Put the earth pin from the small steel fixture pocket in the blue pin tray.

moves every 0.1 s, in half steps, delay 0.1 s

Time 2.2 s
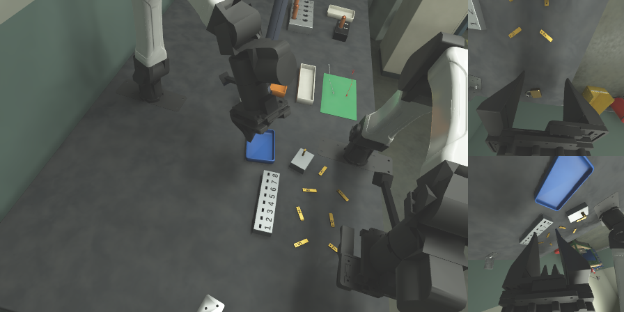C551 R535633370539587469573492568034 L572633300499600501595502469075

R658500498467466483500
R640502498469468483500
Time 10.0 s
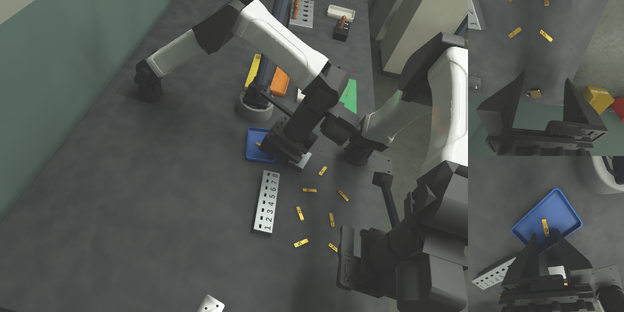C551 R540651381484599503551506586038 L572633301499600501595502469075

R504352499480498471500
R499386504486498481500
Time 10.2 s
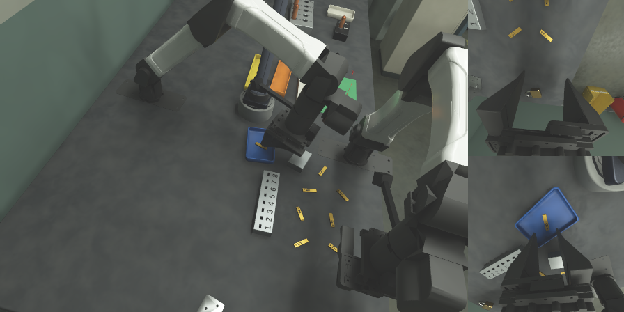C551 R541642381492600498551505586038 L572633301499600501595502469075

R497430503
R495464505495498497500
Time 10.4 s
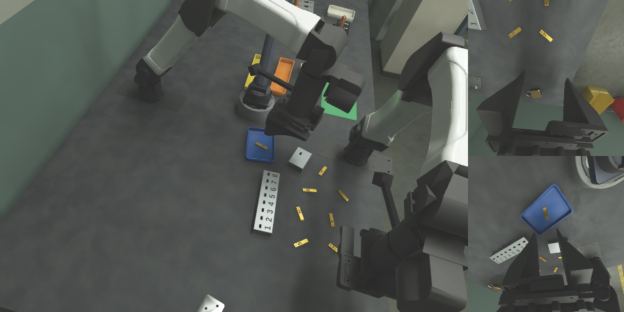C551 R541635380497600495551505586038 L572633301499600501595502469075

hold
hold
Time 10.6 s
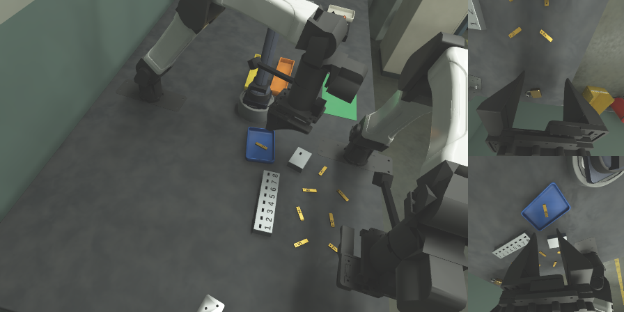C551 R541633381498600495551506586038 L572633301499600501595502469075

hold
hold
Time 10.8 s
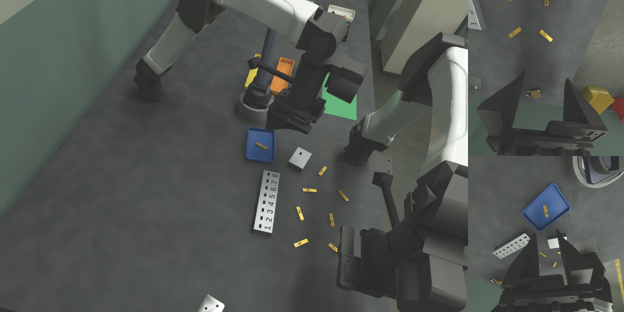C551 R541633381498600495551506586038 L572633301499600501595502469075

hold
hold
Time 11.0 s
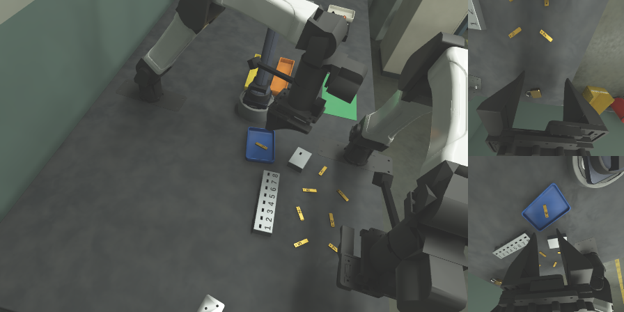C551 R541633381498600494551506586038 L572633301499600501595502469075

hold
hold
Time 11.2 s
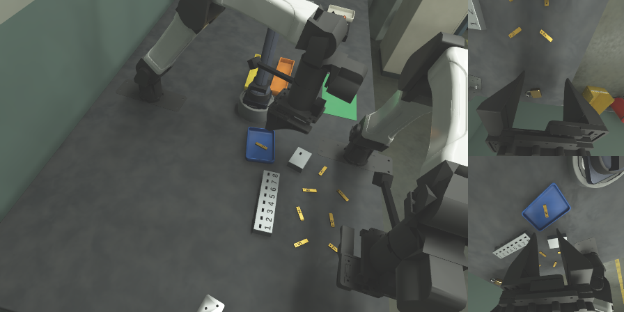C551 R541633381498600494551506586038 L572633301499600501595502469075

hold
